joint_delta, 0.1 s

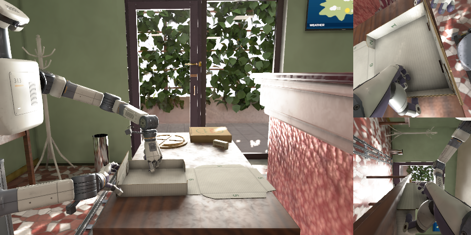R joints 16 37 -39 96 110 -46 -133, 480 -54 858, 59 58 -57, -51 81 29, 96, tips 17 15 107, 24 130 110, 4 125 119, -14 114 115, -30 97 102. L joints 65 33 -83 77 75 -68 -22, 563 176 834, -18 40 -90, -38 81 44, 29, tips 16 -16 107, 16 -78 108, 6 -44 74, -10 -40 66, -21 -39 60. Torso joints 750. Base. Camera 718 -922 1282, -1 98 -18, 100 1 -1

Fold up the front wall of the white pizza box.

R505493497491500498499499t499502499i500500500m500504499r500503500l496501500 L499490494486498497497504t500501500i500492502m500500500r500500499l500500500 B500500500
